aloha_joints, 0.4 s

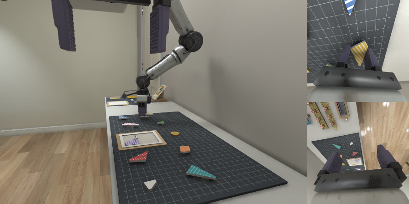R joints 55 -7 -51 53 36 -96 44, 600 50 338, 0 0 -100, 0 -100 0, 94. L joints -15 46 -87 101 -16 -55 -13, -71 235 44, 0 -1 -100, -94 34 0, 39. Torso joints 712. Base. Camera 821 32 314, -93 28 -22, 28 96 1
[-0.257, 0.808, -1.525, 1.763, -0.273, -0.960, -0.221, 0.42, 0.955, -0.125, -0.895, 0.918, 0.637, -1.673, 0.767, 1.00, 0.712, 0.000, 0.000, 0.000]

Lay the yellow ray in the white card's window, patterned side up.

[-0.283, 0.819, -1.355, 1.839, -0.147, -0.995, 0.091, 0.40, 0.956, -0.125, -0.895, 0.919, 0.637, -1.675, 0.768, 1.00, 0.711, 0.000, 0.000, 0.000]
